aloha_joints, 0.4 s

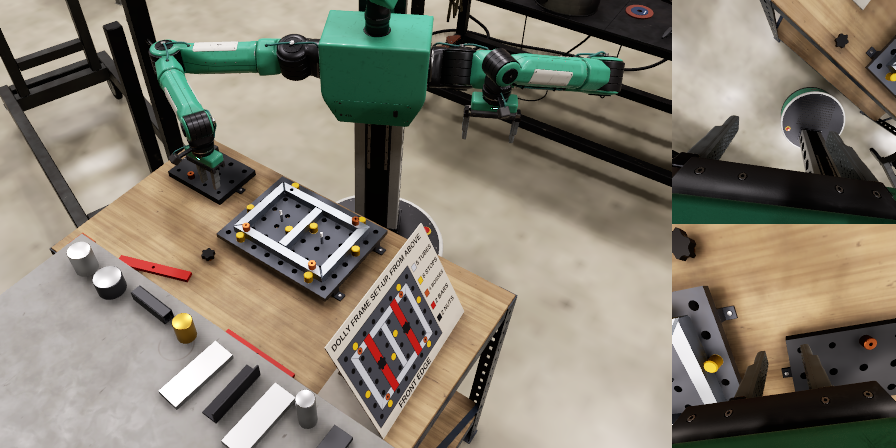R joints 71 86 -71 122 -91 90 -117, 433 -451 114, 1 0 -100, -46 -89 -1, 42. L joints 126 72 -92 126 -61 109 -121, 382 333 332, 0 0 -100, 0 -100 0, 110. Torso joints 616. Base. Camera 1726 176 1411, -67 -13 -74, -16 99 -3
[2.203, 1.253, -1.597, 2.204, -1.057, 1.897, -2.106, 1.00, 1.242, 1.506, -1.236, 2.127, -1.593, 1.576, -2.048, 0.38, 0.616, 0.000, 0.000, 0.000]

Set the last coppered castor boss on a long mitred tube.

[2.202, 1.252, -1.598, 2.203, -1.058, 1.896, -2.106, 1.00, 1.268, 1.755, -1.345, 2.161, -1.570, 1.471, -2.252, 0.38, 0.616, 0.000, 0.000, 0.000]
